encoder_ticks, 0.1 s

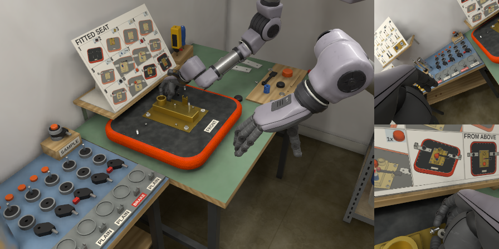R joints -7 6 70 -40 -50 132, 404 -416 63, 48 4 -88, -10 -99 -10, 6, tips 15 31 108, 22 62 109, 5 44 75, -11 40 66, -27 37 59. L joints 10 36 124 52 -89 -18, 475 325 399, 6 6 -100, -74 67 0, 96, tips 15 12 123, 26 -105 124, 5 -106 125, -16 -106 122, -40 -102 103. Torso joints 652. Base. Camera 863 733 893, -35 -70 -62, -89 46 -3
1968,2117,2844,1593,1485,3546,6,15,31,108,22,62,109,5,44,75,-11,40,66,-27,37,59,2161,2453,3457,2643,1031,1846,96,15,12,123,26,-105,124,5,-106,125,-16,-106,122,-40,-102,103,652,0,0,2048

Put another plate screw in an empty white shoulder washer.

1967,2125,2839,1601,1521,3532,6,15,32,108,22,62,109,5,44,75,-11,40,67,-27,37,59,2161,2453,3456,2643,1031,1846,96,15,12,123,26,-105,124,5,-106,125,-16,-106,122,-40,-102,103,652,0,0,2048
